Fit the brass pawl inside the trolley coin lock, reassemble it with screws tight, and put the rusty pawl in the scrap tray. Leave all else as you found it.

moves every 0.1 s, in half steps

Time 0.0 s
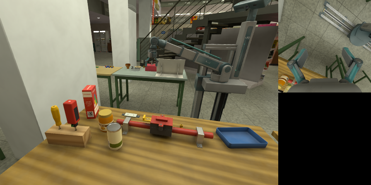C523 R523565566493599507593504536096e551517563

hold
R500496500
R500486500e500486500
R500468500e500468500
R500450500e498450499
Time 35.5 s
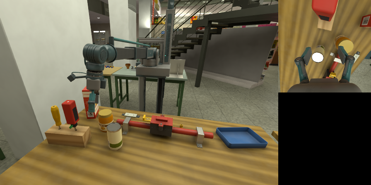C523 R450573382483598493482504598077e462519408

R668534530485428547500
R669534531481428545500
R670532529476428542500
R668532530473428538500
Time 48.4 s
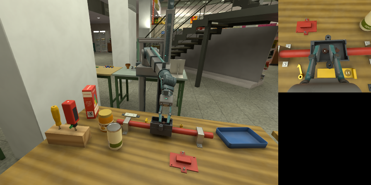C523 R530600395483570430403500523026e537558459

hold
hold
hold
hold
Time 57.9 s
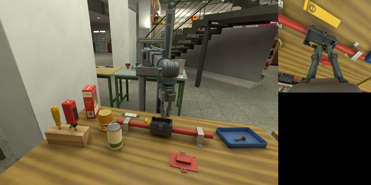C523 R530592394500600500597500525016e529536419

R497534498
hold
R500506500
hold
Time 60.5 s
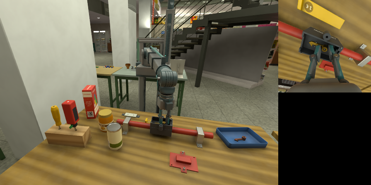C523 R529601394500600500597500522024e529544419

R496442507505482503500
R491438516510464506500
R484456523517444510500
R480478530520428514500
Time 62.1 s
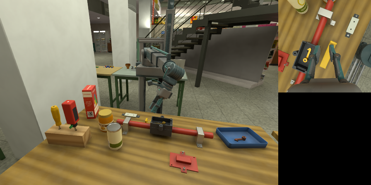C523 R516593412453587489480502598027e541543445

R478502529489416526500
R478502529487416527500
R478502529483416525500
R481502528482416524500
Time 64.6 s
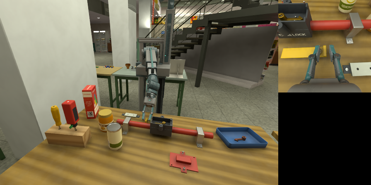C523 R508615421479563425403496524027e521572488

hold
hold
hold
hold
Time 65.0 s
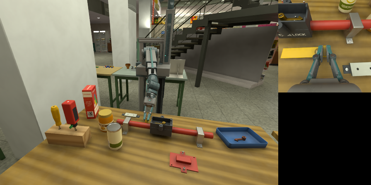C523 R508615421479563425403496524009e521572488

R500492500
R500476500
R500450500
R500424500
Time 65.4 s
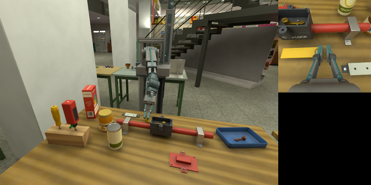C523 R508612421479563425403496524009e521570488

R499402497
R500388493
R494396471
R488424440498500496500
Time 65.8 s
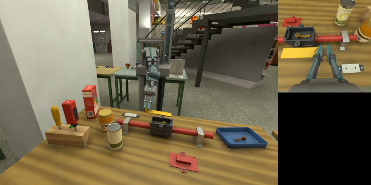C523 R508593419479563425403496524009e520556487

R482460411
R479488400497498494500
R483508414
R487520442
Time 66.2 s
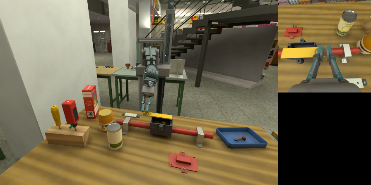C523 R505591404481563425403499523009e517552473

R495524469
hold
hold
hold
R500500500501500498500
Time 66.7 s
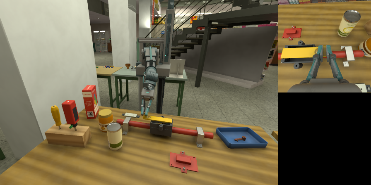C523 R504593401482563424403499523009e516555469

hold
hold
hold
hold
R498504499
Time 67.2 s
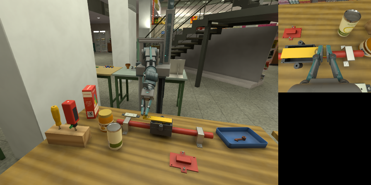C523 R504593401482563425403500523009e516555469

R498508499
R497510501
R499512502
R499512502
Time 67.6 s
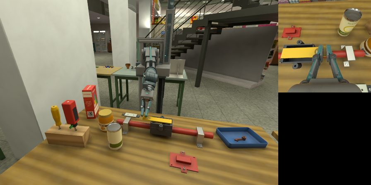C523 R504595401482563425403500523009e515556469

R500512500
R500510500
hold
hold
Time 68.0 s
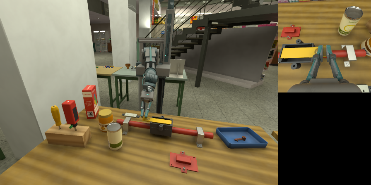C523 R504596401482563424403500523009e515557469

hold
hold
R500502500500500500518
hold
hold
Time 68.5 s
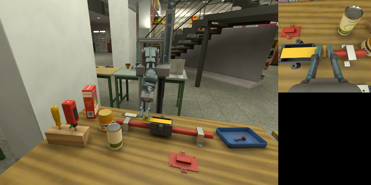C523 R504597401482563424403500523022e515558469

hold
R500496500500500500540
R500476500500500500540
R506458494500500500540
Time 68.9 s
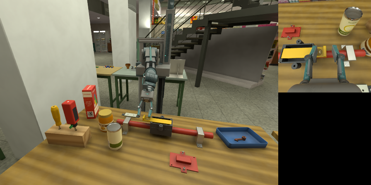C523 R504596401482563424403500523044e515557469

R528460468499500502533
R557476434
R587502398497500501500
R605520378
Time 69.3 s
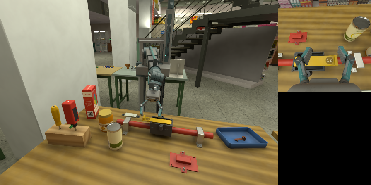C523 R513591390482562424403500523077e522553461

R615530370497500501500
R618534367497500501500
R618536365497500501500
R615538370496500500500
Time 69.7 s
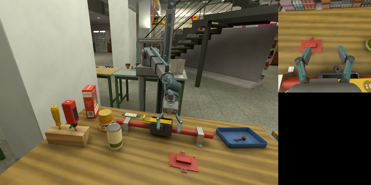C523 R532597368481561423403500523077e538558439

R599556389
R577574415
R546580448
R524570475
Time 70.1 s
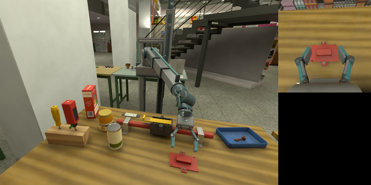C523 R544608355481560423403500524077e551569424

R507546492
hold
hold
hold
hold
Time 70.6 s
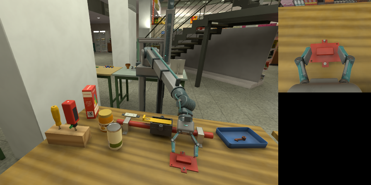C523 R545613354482560422403500523077e552574423

R498510492
R497518485
R497528485
R499528490
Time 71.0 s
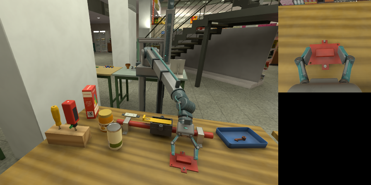C523 R544616352482560422403500523077e551576421

R499522497
hold
hold
hold
R500500500500500500460
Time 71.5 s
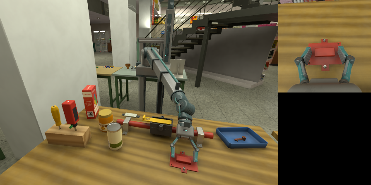C523 R544618352482560422403500523077e551578420

R500500500500500500460
R500500500500500500460
hold
R500498500500500500460
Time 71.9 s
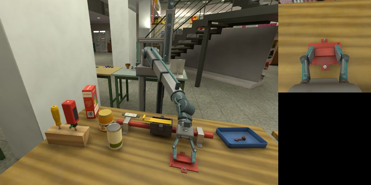C523 R544618352482560422403500523060e551578420

R500500500500500500460
R500500500500500500490
R500500500500500500490
R500490500500500500490
R500472500
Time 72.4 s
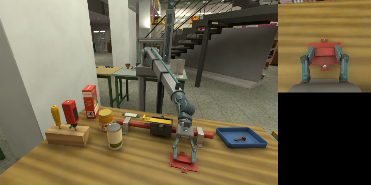C523 R544617352482560422403500523059e551578420

R500446500
R500418500
R499398506
R493384519
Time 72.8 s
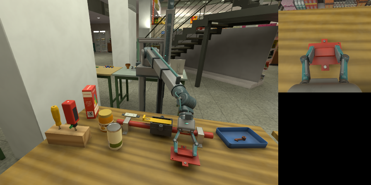C523 R544606352482560422403500523059e551568421

R482398543
R469426574
R458458600
R452478615
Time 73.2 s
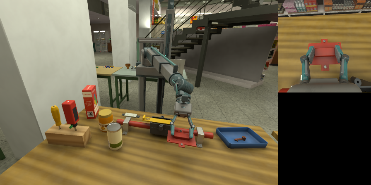C523 R541593360482560422403500523059e547556431

R450488622
R449490621
R451494617
R454494612
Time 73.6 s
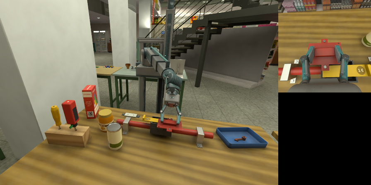C523 R532590382482560422403500523059e540554451

R463500592
R473510563
R484516535
hold
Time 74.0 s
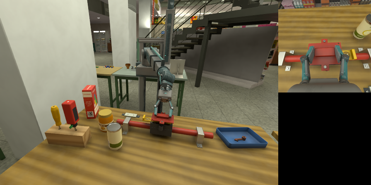C523 R527591394482560422403500523059e535555463

hold
hold
R500500500
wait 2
R500502500
hold
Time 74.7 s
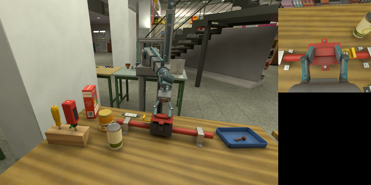C523 R527592395482560422403500523059e535555464

R500506500
R500508500
R500510500
R500510500
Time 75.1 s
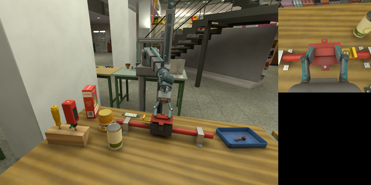C523 R527594395482560422403500523059e535556464

R500510500
R500508500
R500508500
R500508500
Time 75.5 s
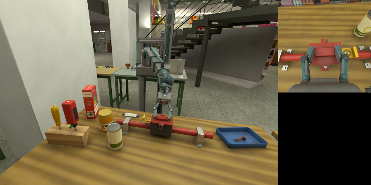C523 R527595395482560422403500523059e535558464

R499508502
hold
hold
hold
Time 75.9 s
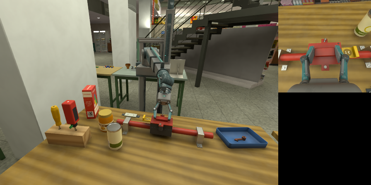C523 R526596395482560422403500523059e535558464

hold
R500500500500500500517
hold
hold
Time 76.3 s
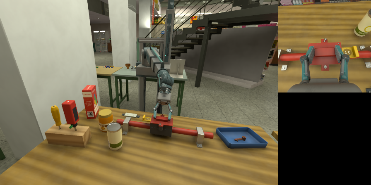C523 R526596395482561423403500523063e535558464

hold
hold
hold
R500496500
R500478500
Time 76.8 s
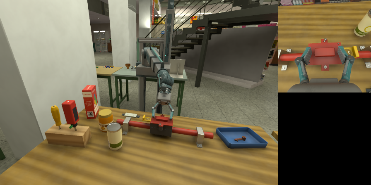C523 R526596395482560422403500523076e535558464

R500458500500504500460
R499448497506518497460
R497450494511536493460
R494466490519556488500
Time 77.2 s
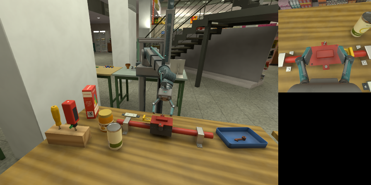C523 R526589395477563426405501531071e537551462

R493484489523570484460
R493496489524578482460
R493500489524582479470
R492502491522582478500
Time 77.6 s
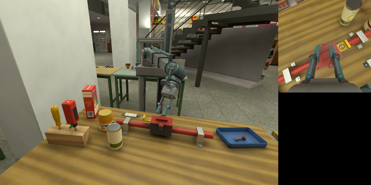C523 R525587393458575449426504567018e546544447

R493502492521582475500
R496502491518582473500
R497502489514582471500
R497504489511582469500
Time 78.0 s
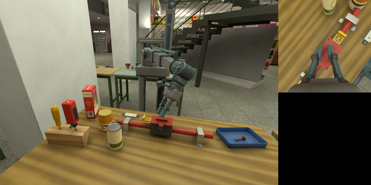C523 R524587391453585478464504593017e548539428

R497504489506582469500
R497502489502582469500
R498500487500582468500
R498500487496580467500
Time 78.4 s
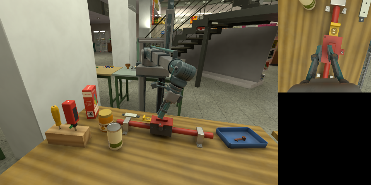C523 R524588389464593500511504599017e542535414

R499500486493580468500
R497502485489580471500
R499502486484582472500
R497502485483582474500
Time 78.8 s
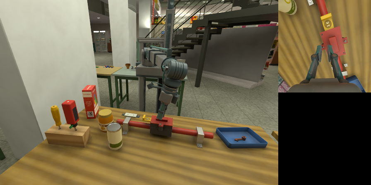C523 R523588387483598507554503584017e532533408

R499504486483578474500
R499512486485566478500
R497522489487552483500
R500532493492532491500
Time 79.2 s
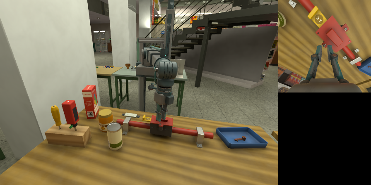C523 R523590385498600502583501556017e524533409

R499534497496516495500
R500534500
R500528500
R500518500
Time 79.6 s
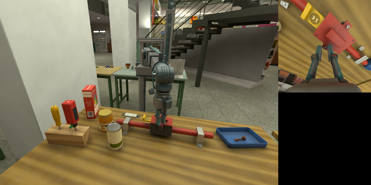C523 R523595384500600500587500550017e523538409

hold
hold
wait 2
R502500501
R503498502
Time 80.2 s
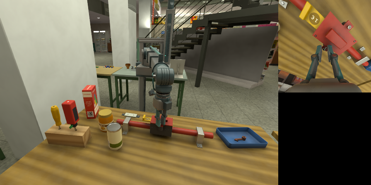C523 R523596384500600500587500550017e523539409

R505496503
R505494503
R505494503
R505496503
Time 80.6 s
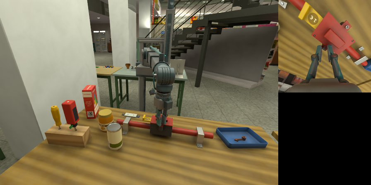C523 R524595385500600500587500550017e524538410

R505496503
R505496503
hold
hold
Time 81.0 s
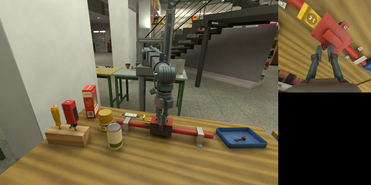C523 R525595385500600500587500550017e525538410

R500500500
hold
hold
R498500499500500500483
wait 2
R500500500
hold
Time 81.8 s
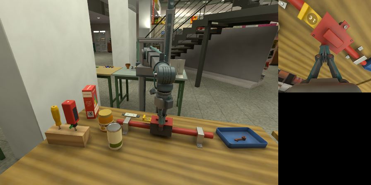C523 R525595385500600500587500550000e525538410

hold
hold
R498500499
R497500498500500500516
hold
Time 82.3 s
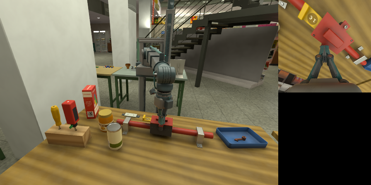C523 R524595385500600500587500550000e524538410

hold
hold
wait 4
R497500498
R493502496
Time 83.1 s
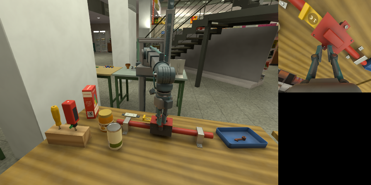C523 R524595385500600500587500550016e524538410

R493504496
R493506496
R497508498
R498508499
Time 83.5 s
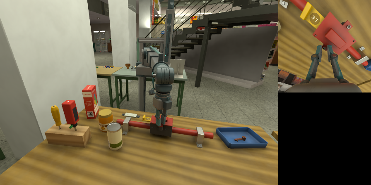C523 R523595384500600500587500550016e523539409

hold
hold
R502500501
R503498502
R505498503
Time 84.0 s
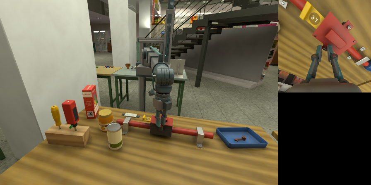C523 R523596384500600500587500550016e523539409

R505496503
R505496503
R503494502
R503496502
